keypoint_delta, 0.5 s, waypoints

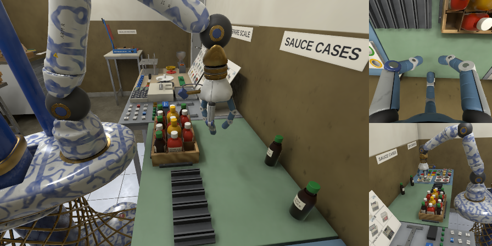R 96 277 432, 9 99 -3, 40 -1 92, 38, tips 0 -27 146, 23 14 146, -23 13 147. Base. Camera 465, 0 53 85, 100 0 0

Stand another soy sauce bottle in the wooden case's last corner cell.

R644523382516500501542491485t500500500i500500500m500500500 B500500500
